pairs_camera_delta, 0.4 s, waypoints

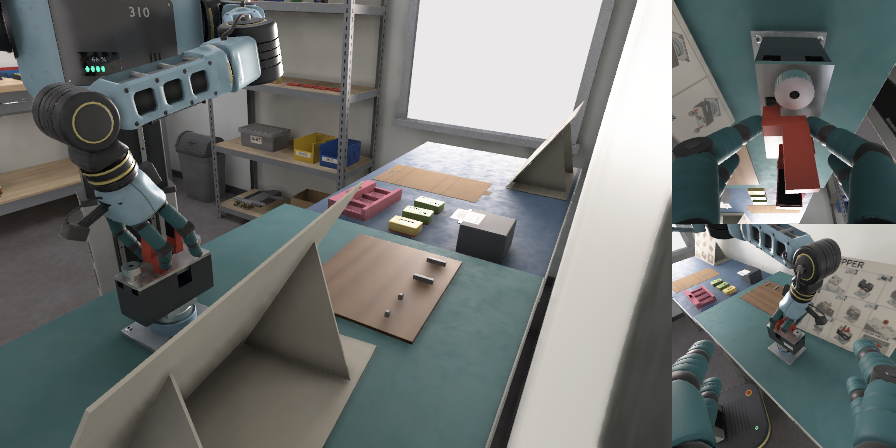R -517 -136 497, 83 37 41, 21 47 -86, 112, tips 19 -66 131, 19 66 131, -19 66 131, -19 -66 131. L -253 35 644, 15 70 70, -86 -26 44, 30, tips 18 23 131, 19 -23 131, -19 -49 131, -19 49 131. Base. Camera 460, 4 -91 -42

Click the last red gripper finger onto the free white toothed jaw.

R: position x=+0 y=+0 z=+0 rotation rx=-0.1 ry=+0.0 rz=+0.0 | L: position x=-1 y=+0 z=+0 rotation rx=-0.2 ry=+0.0 rz=-0.2 grip=+9 thumb thumb_x=+0 thumb_y=+5 thumb_z=+0 index index_x=+0 index_y=-5 index_z=+0 middle middle_x=+0 middle_y=-3 middle_z=+0 ring ring_x=+0 ring_y=+3 ring_z=+0 | base forward=+0 left=+0 turn_left=+0.0
